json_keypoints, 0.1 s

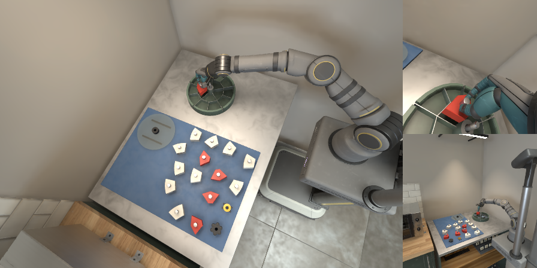R 714 -32 105, 8 16 -98, 89 -46 0, 4, tips 13 28 105, 13 51 105, 6 38 55. Base. Camera 408 418 855, 24 -28 -93, -90 -43 -10
{"arm": {"points": [704.2, -51.4, 223.0, 703.4, -26.1, 105.1, 724.5, -37.2, 105.0], "thumb": [13.3, 27.9, 104.6], "index": [13.3, 51.2, 105.3], "middle": [5.7, 37.6, 54.7]}, "base": [0.0, 0.0, 0.000]}

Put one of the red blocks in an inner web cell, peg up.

{"arm": {"points": [704.4, -52.5, 215.5, 705.3, -28.1, 97.6, 723.0, -37.4, 97.5], "thumb": [14.5, 34.1, 102.2], "index": [14.1, 45.7, 103.6], "middle": [5.7, 37.1, 55.0]}}
